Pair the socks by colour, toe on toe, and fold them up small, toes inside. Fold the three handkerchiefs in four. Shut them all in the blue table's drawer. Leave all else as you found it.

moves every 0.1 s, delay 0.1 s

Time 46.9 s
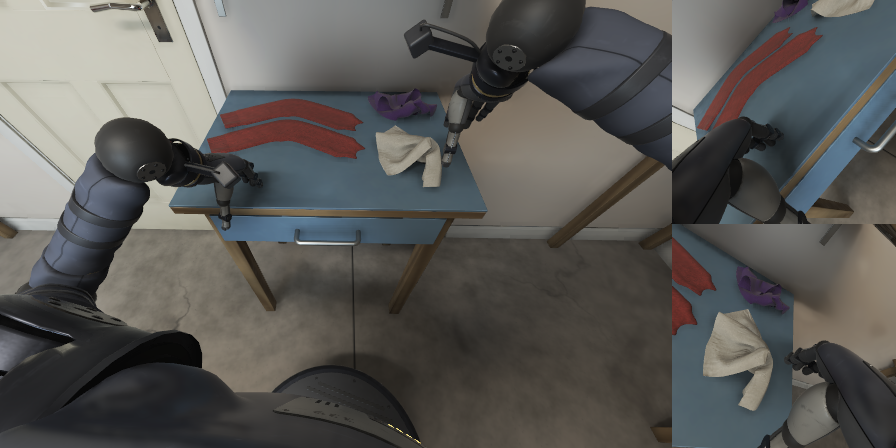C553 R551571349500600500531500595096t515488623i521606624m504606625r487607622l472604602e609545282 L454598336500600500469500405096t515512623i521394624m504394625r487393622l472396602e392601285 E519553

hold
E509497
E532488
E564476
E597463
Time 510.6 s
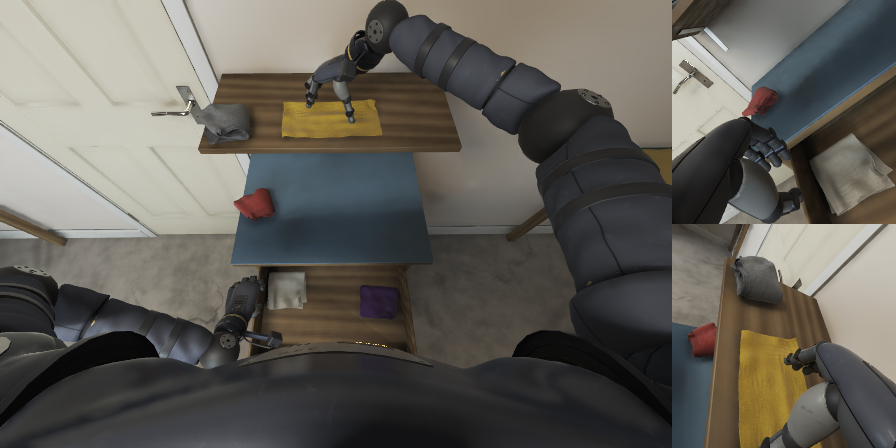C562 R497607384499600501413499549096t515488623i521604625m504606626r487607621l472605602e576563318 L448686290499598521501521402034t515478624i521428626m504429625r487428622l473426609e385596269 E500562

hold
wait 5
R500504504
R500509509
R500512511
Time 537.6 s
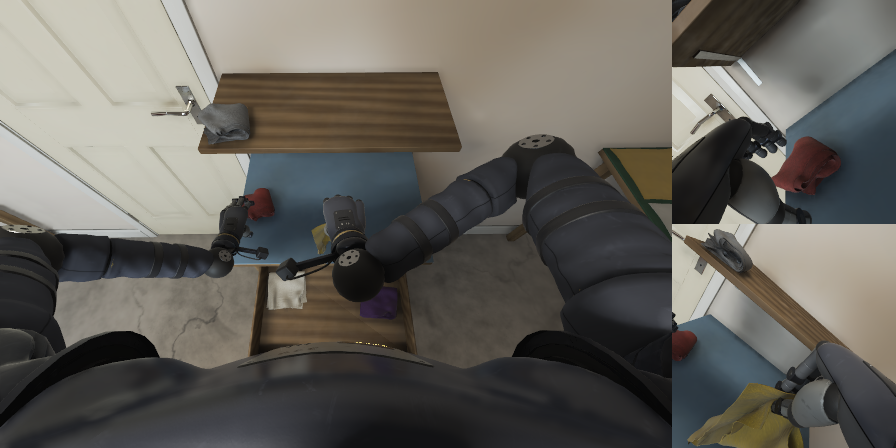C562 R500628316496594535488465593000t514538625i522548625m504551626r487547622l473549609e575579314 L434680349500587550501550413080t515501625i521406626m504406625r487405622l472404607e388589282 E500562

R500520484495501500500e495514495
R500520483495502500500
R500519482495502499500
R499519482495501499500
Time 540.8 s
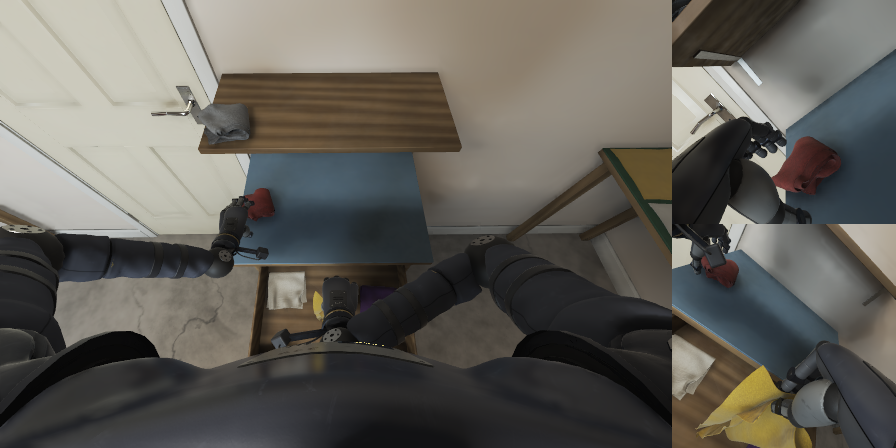C562 R499662284500599510499490599000t513539625i522548625m504551626r487547622l473549609e572613290 L434680349500587550501550413080t515501625i521406626m504406625r487405622l472404607e388589282 E500562

hold
R499507505499500500500
R499514510498500500500
R500517512498500500500
R500516512498500500500
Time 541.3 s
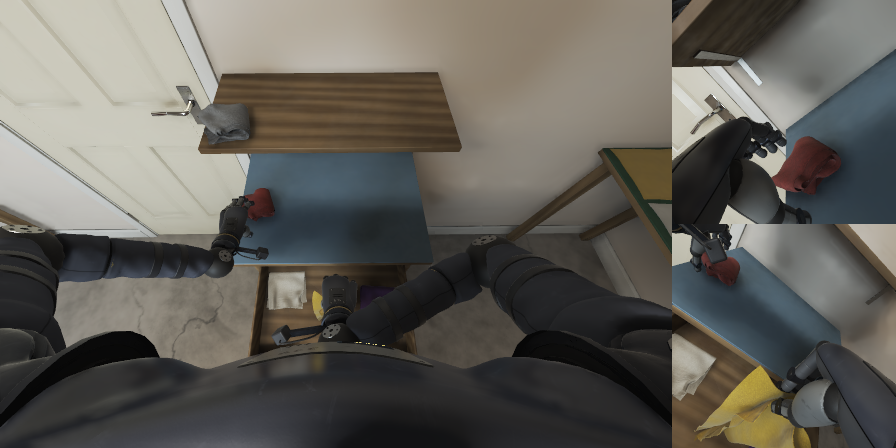C562 R499666287500600508499492600000t513539625i522548625m504551626r487547622l473549609e573613290 L434680349500587550501550413080t515501625i521406626m504406625r487405622l472404607e388589282 E500562

R500513512498500500500
R499510513
R500509514499500500500e502495505
R500509514498500500500e502495506
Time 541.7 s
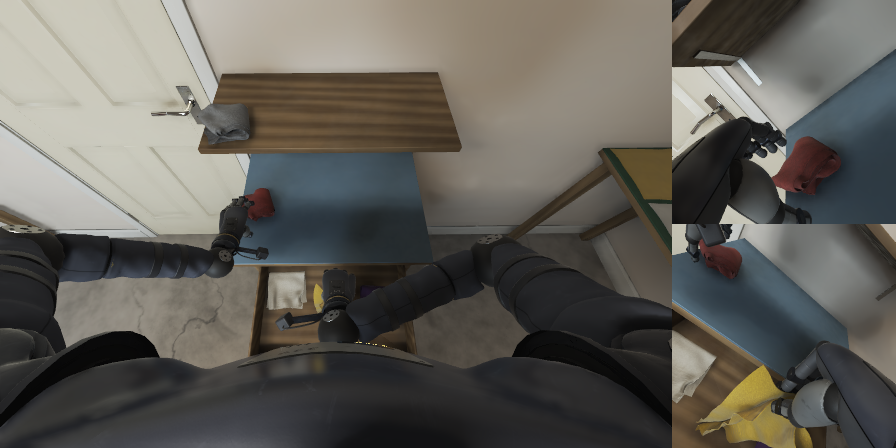C562 R499672292500600506499494600000t513539625i522548625m504551626r487547622l473549609e574611291 L434680349500587550501550413080t515501625i521406626m504406625r487405622l472404607e388589282 E500562

R500509514498500500500e502496504
R500509513e502497503
R500509512499500501500
R500509512498500500500
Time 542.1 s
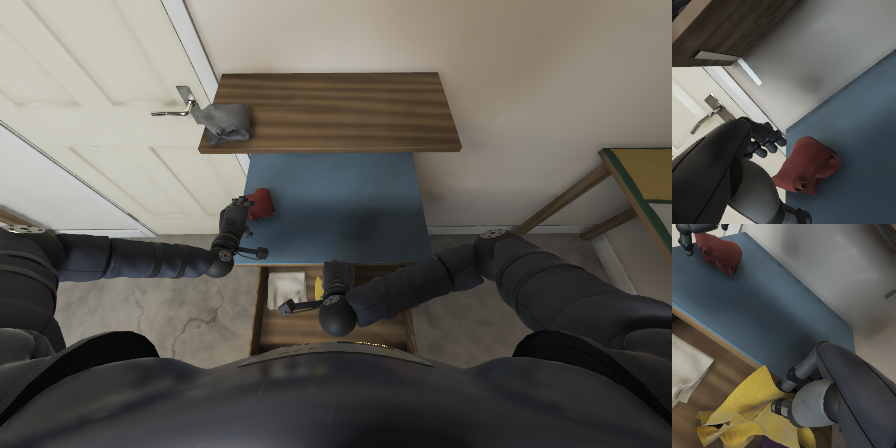C562 R498676299500600503499497600000t513539625i522548625m504551626r487547622l473549609e575610292 L434680349500587550501550413080t515501625i521406626m504406625r487405622l472404607e388589282 E500562

R501508512498500500500
R500508511
R500509511499500500500
R500509511498500500500
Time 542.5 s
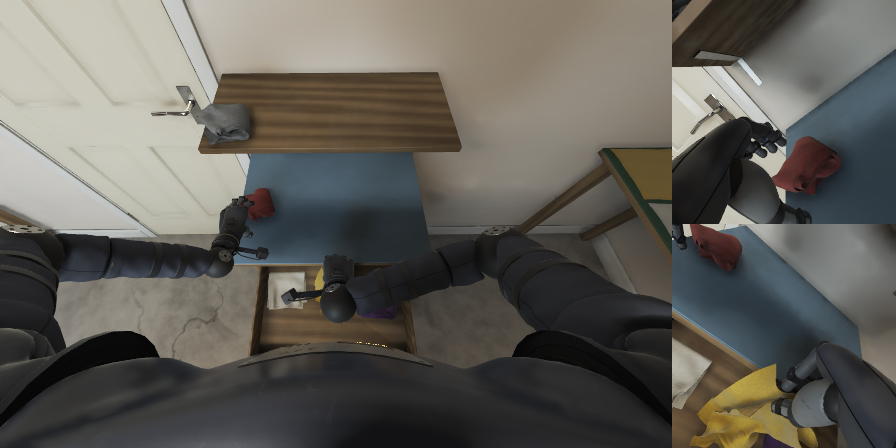C562 R499680303500600501499499600000t513539625i522548625m504551626r487547622l473549609e575609293 L434680349500587550501550413080t515501625i521406626m504406625r487405622l472404607e388589282 E500562

R500509510
R500510509
R500511509e497499502
R500511509e496499502
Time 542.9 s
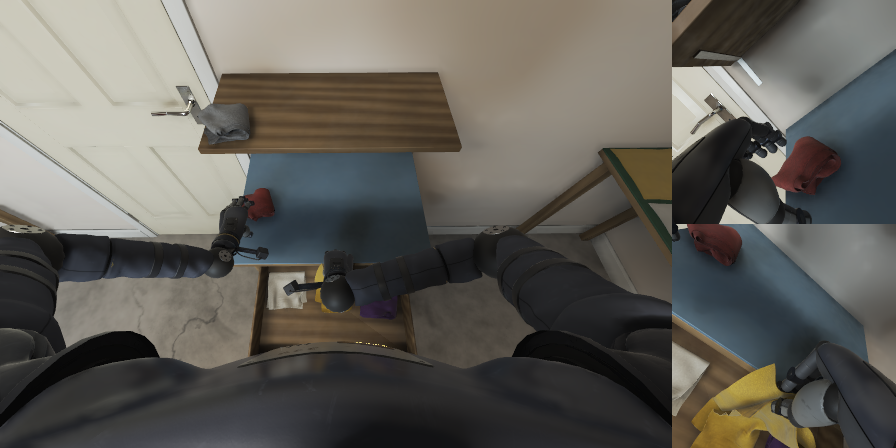C562 R499685308500600500499500600000t513539625i522548625m504551626r487547622l473549609e575609293 L434680349500587550501550413080t515501625i521406626m504406625r487405622l472404607e388589282 E500562

R500511509e497500501
R500512509
R500514508
R500516507
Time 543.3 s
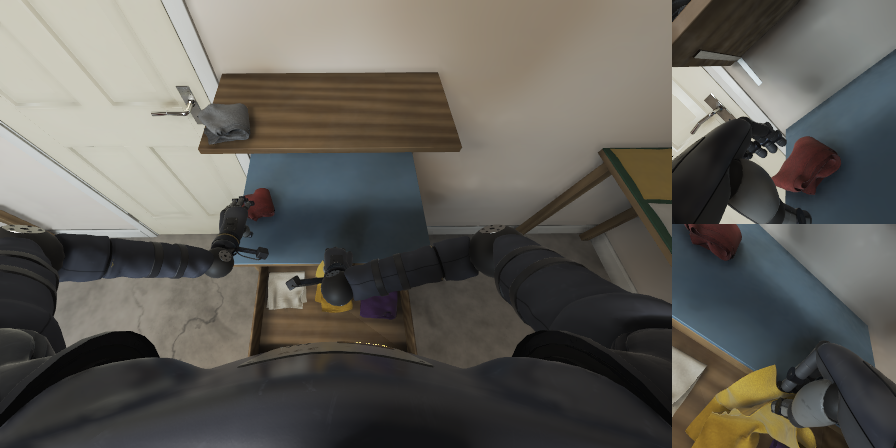C562 R498689312500600500499500600000t513539625i522548625m504551626r487547622l473549609e573610293 L434680349500587550501550413080t515501625i521406626m504406625r487405622l472404607e388589282 E500562

R500516507
R500515507
R500509504
R500503501
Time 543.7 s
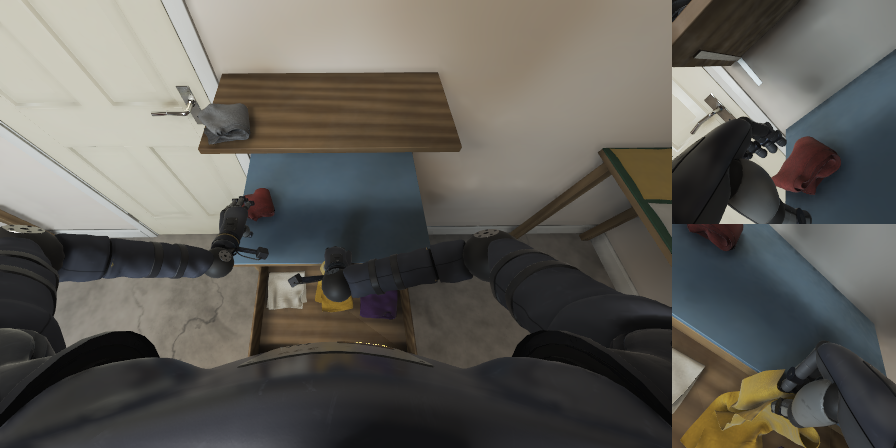C562 R498696314500600500499500600000t513539625i522548625m504551626r487547622l473549609e571611292 L434680349500587550501550413080t515501625i521406626m504406625r487405622l472404607e388589282 E500562

hold
hold
hold
hold
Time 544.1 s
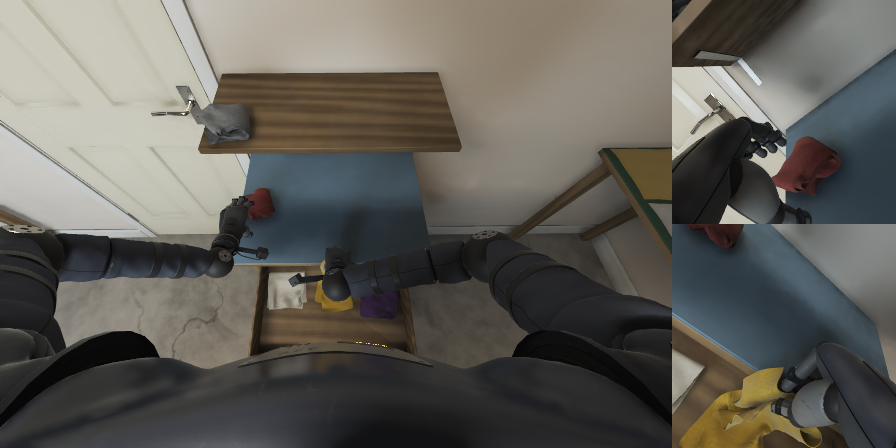C562 R498696315500600500499500600000t513539625i522548625m504551626r487547622l473549609e571611292 L434680349500587550501550413080t515501625i521406626m504406625r487405622l472404607e388589282 E500562

hold
R500496500
R499492501e500496505
R498491502e500495506
R498491502
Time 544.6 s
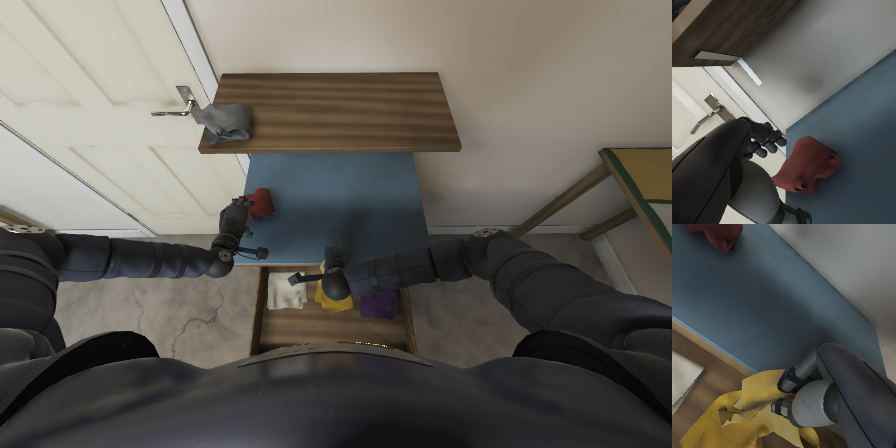C562 R498694315500600500499500600000t513539625i522548625m504551626r487547622l473549609e571610293 L434680349500587550501550413080t515501625i521406626m504406625r487405622l472404607e388589282 E500562

R498491501
R499491501
R499491501
R499490501
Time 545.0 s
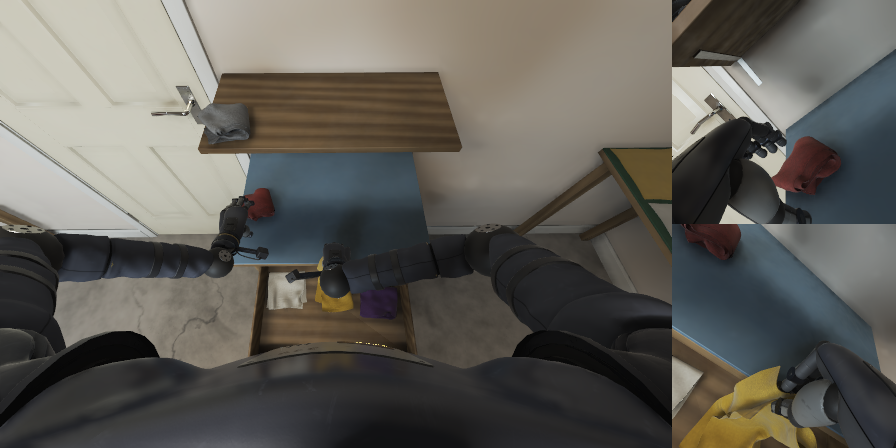C562 R497690315500600500499500600000t513539625i522548625m504551626r487547622l473549609e572609294 L434680349500587550501550413080t515501625i521406626m504406625r487405622l472404607e388589282 E500562

R499490501
R499491501
R499495501
hold
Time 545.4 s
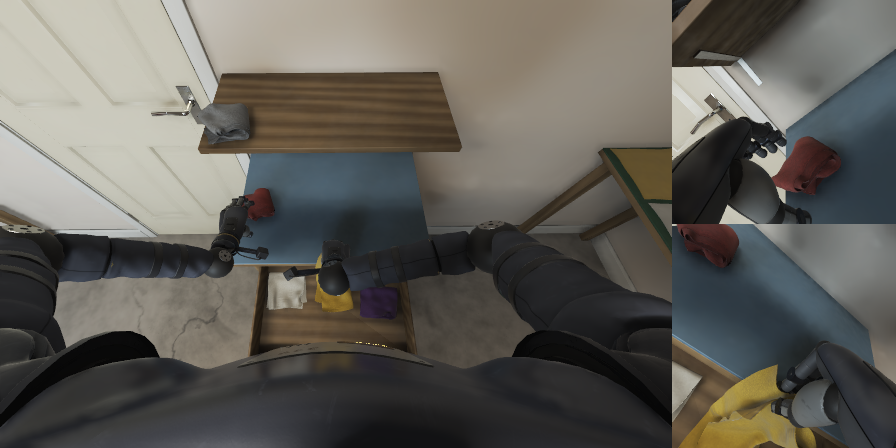C562 R497686316500600500499500600000t513539625i522548625m504551626r487547622l473549609e573608295 L434680349500587550501550413080t515501625i521406626m504406625r487405622l472404607e388589282 E500562

hold
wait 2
R499496500
R498492500
R498490501e499495505
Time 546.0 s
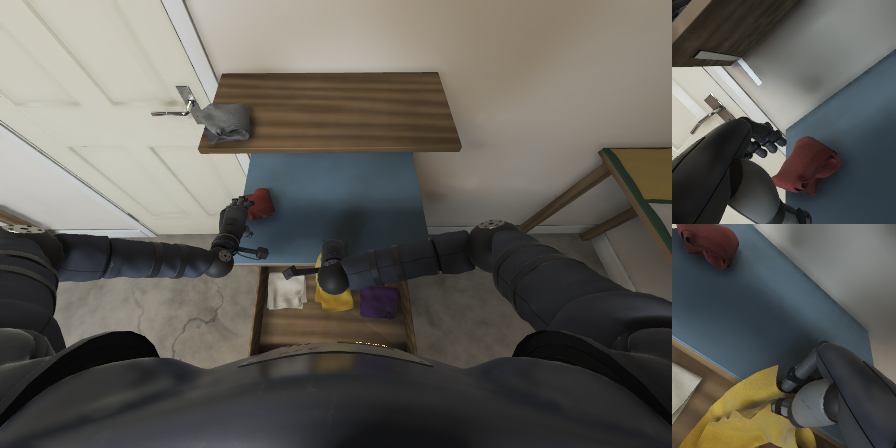C562 R496685316500600500499500600000t513539625i522548625m504551626r487547622l473549609e573608295 L434680349500587550501550413080t515501625i521406626m504406625r487405622l472404607e388589282 E500562

R498490501
R497489501
R498490501
R499494501
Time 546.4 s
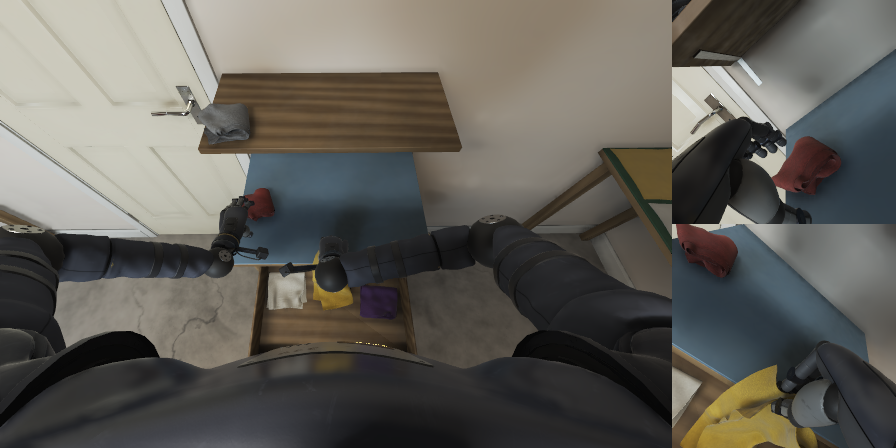C562 R495680316500600500499500600000t513539625i522548625m504551626r487547622l473549609e572606297 L434680349500587550501550413080t515501625i521406626m504406625r487405622l472404607e388589282 E500562

R500498500
hold
hold
hold
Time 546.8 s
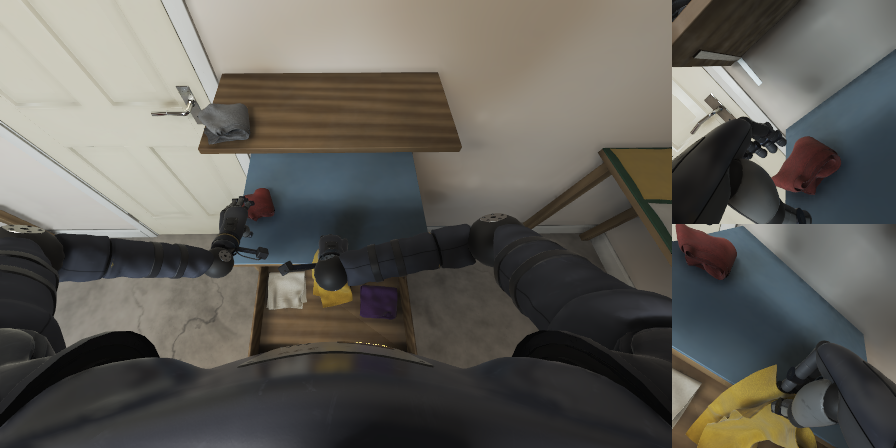C562 R495680316500600500499500600000t513539625i522548625m504551626r487547622l473549609e572606297 L434680349500587550501550413080t515501625i521406626m504406625r487405622l472404607e388589282 E500562

hold
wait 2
R500500499
R501498497500499500500
R502496494501498500500
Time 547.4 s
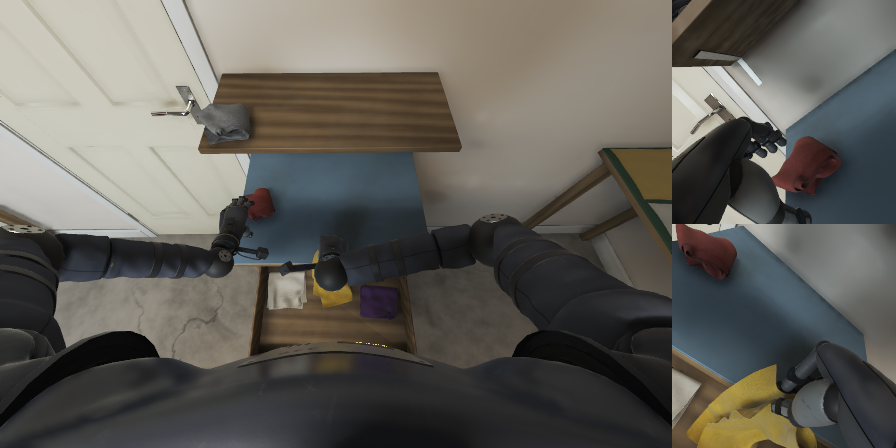C562 R495680316500600500498500600000t513539625i522548625m504551626r487547622l473549609e573606297 L434680349500587550501550413080t515501625i521406626m504406625r487405622l472404607e388589282 E500562

R502495493501498500500
R502495493501498500500
R502495493501498500500
R502495493501497500500
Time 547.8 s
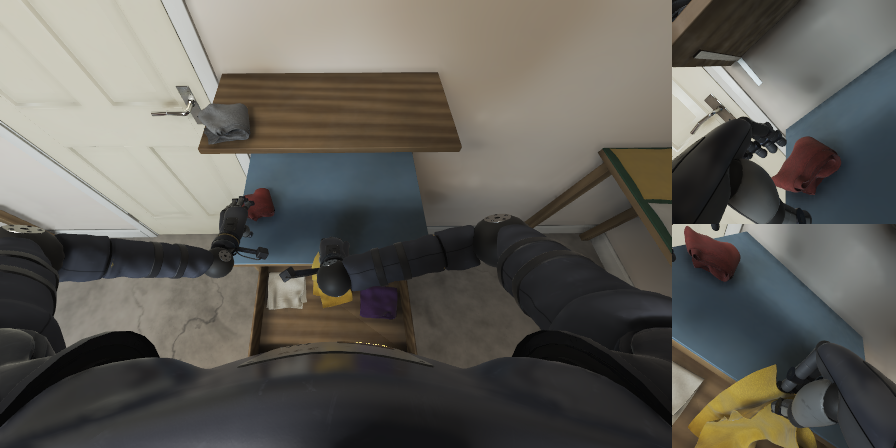C562 R496677312500600502495498600000t513539625i522548625m504551626r487547622l473549609e575606297 L434680349500587550501550413080t515501625i521406626m504406625r487405622l472404607e388589282 E500562

R502495493500497500500
R502496494500497500500e503496503
R502496494501497500500
R502495494501497500500
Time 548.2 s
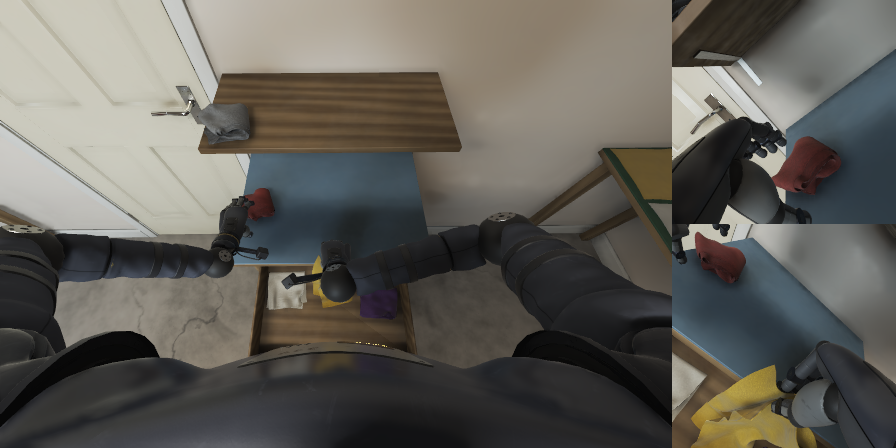C562 R497675310500600502491498600000t513539625i522548625m504551626r487547622l473549609e576604297 L434680349500587550501550413080t515501625i521406626m504406625r487405622l472404607e388589282 E500562

R502495494501497500500
R502496493501497500500
R503497492500497500500
R504498490500496500500
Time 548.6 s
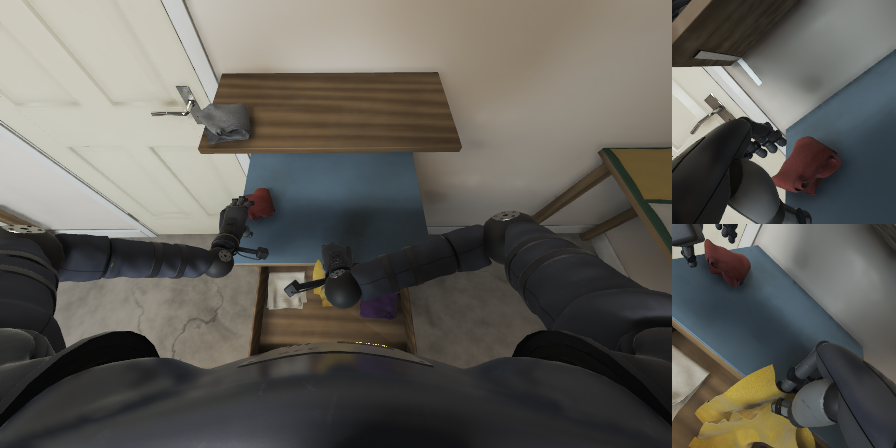C562 R498674307499600503486497599000t513539625i522548625m504551626r487547622l473549609e578604297 L434680349500587550501550413080t515501625i521406626m504406625r487405622l472404607e388589282 E500562

R503498490501496500500
R503499489501496500500
R503499489501496500500
R503499490500497500500e503498500
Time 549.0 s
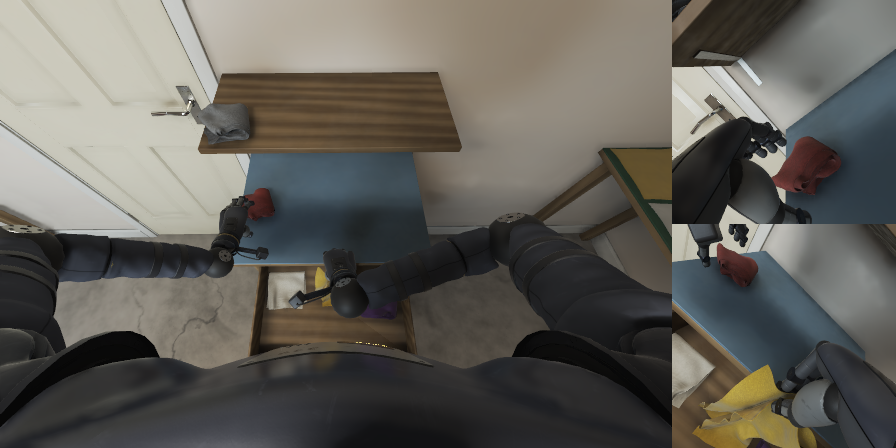C562 R500673302499600505479495598000t513539625i522548625m504551626r487547622l473549609e580604296 L434680349500587550501550413080t515501625i521406626m504406625r487405622l472404607e388589282 E500562

R502499494500498500500
hold
hold
hold
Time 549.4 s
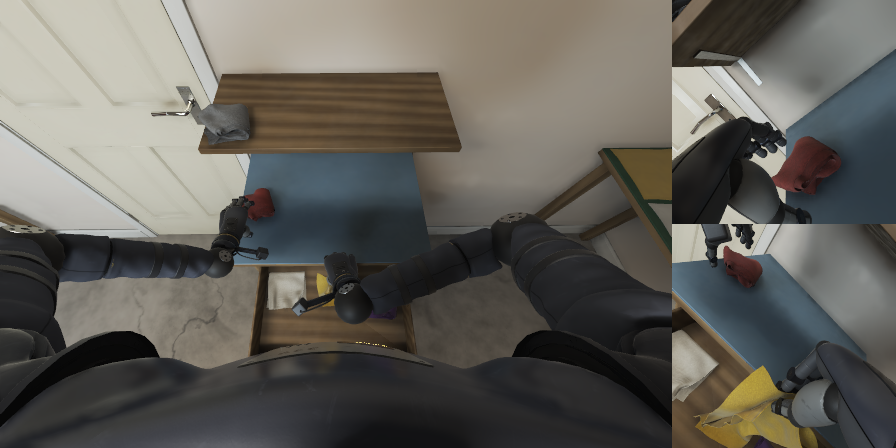C562 R500673301499600505478495597000t513539625i522548625m504551626r487547622l473549609e581604296 L434680349500587550501550413080t515501625i521406626m504406625r487405622l472404607e388589282 E500562

hold
hold
hold
hold
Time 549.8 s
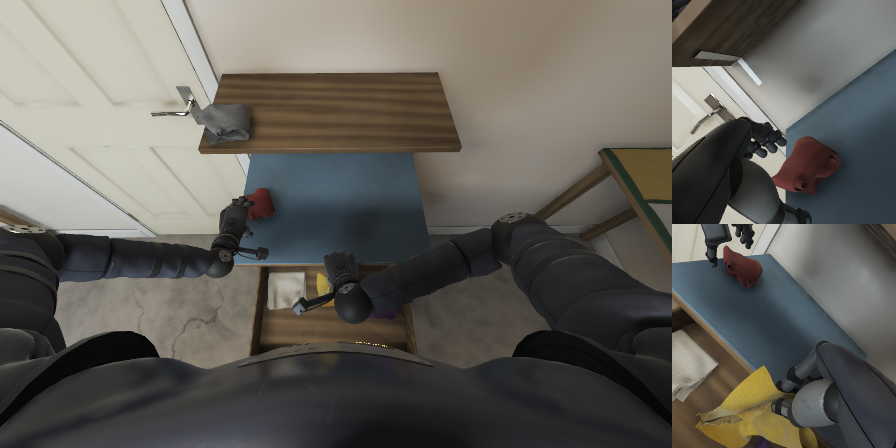C562 R500673301499600505478495597000t513539625i522548625m504551626r487547622l473549609e581604297 L434680349500587550501550413080t515501625i521406626m504406625r487405622l472404607e388589282 E500562

hold
hold
hold
R500504502
R499508504500501500500
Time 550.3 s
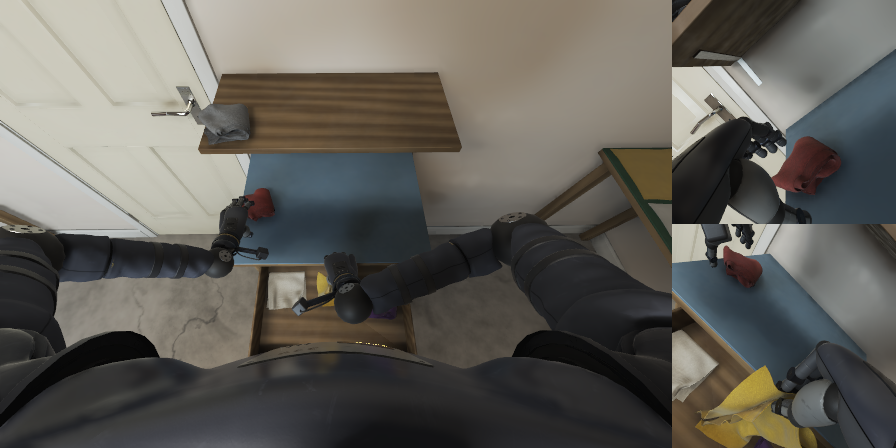C562 R500674302499600505478495598000t513539625i522548625m504551626r487547622l473549609e581604296 L434680349500587550501550413080t515501625i521406626m504406625r487405622l472404607e388589282 E500562

R499510504
R499510504500501500500
R499511506500501500500
R498512508499502500500
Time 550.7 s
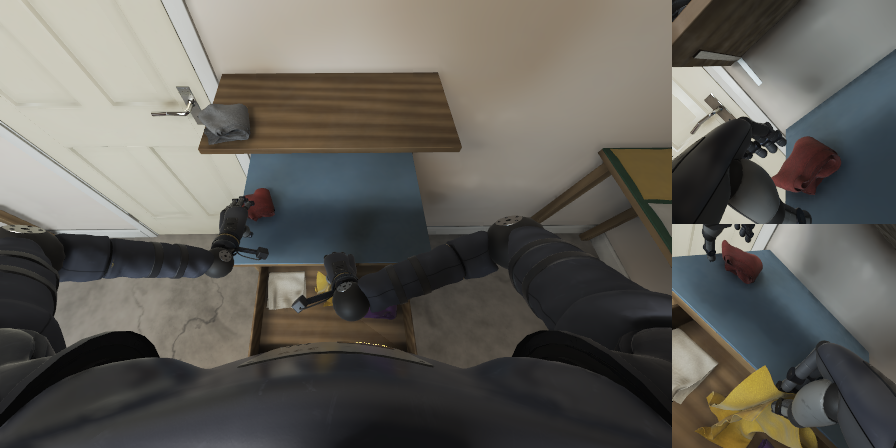C562 R499678304499600505480495598000t513539625i522548625m504551626r487547622l473549609e580605295 L434680349500587550501550413080t515501625i521406626m504406625r487405622l472404607e388589282 E500562

R498513508e495501501
R498513508499501500500e495500502
R498512508499501500500
R499512508498502500500
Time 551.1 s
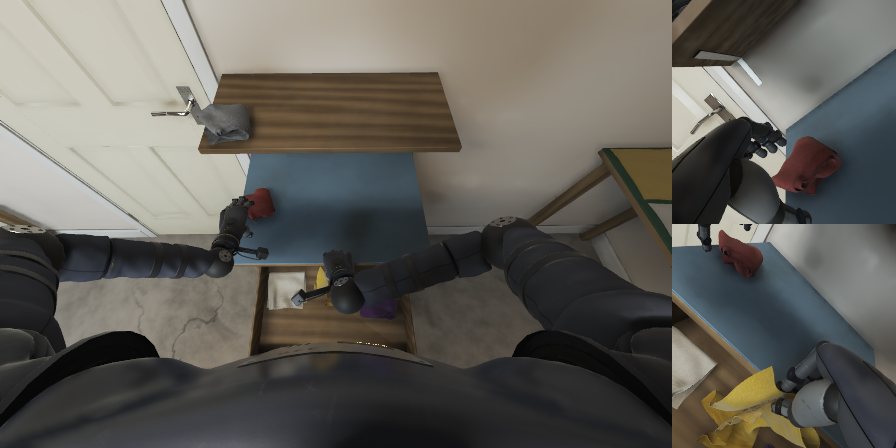C562 R498685308499600503482497598000t513539625i522548625m504551626r487547622l473549609e577606295 L434680349500587550501550413080t515501625i521406626m504406625r487405622l472404607e388589282 E500562

R499512507
R499511507499501500500
R498511507499502500500
R498512507499502500500
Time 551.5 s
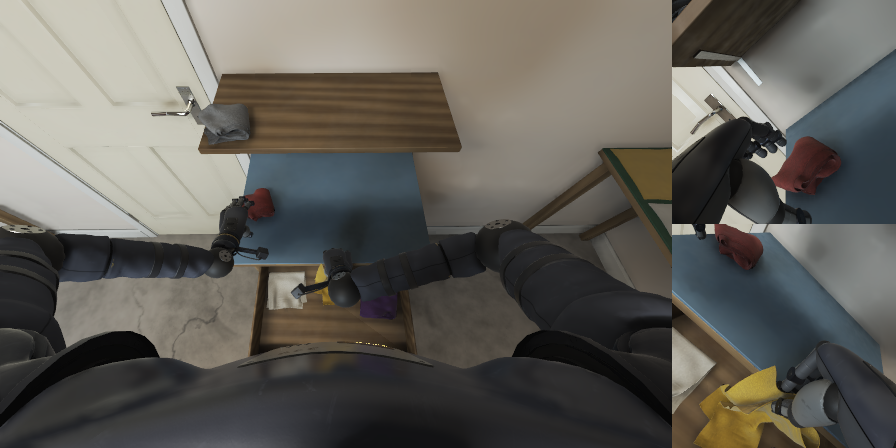C562 R498689310500600501484499599000t513539625i522548625m504551626r487547622l473549609e575608295 L434680349500587550501550413080t515501625i521406626m504406625r487405622l472404607e388589282 E500562

R499512506
R499512505501501500500
R499512504502501500500e492504498
R499512503503501500500e492505498
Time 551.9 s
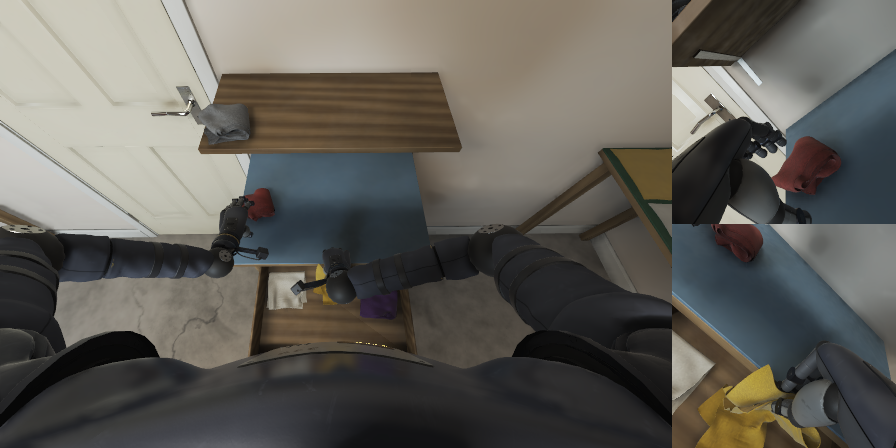C562 R497695313500600502486498599000t513539625i522548625m504551626r487547622l473549609e573609294 L434680349500587550501550413080t515501625i521406626m504406625r487405622l472404607e388589282 E500562

R500513499506501501500e493508493
R500514493508501501500
R500513491509501501500
R500513491509501501500
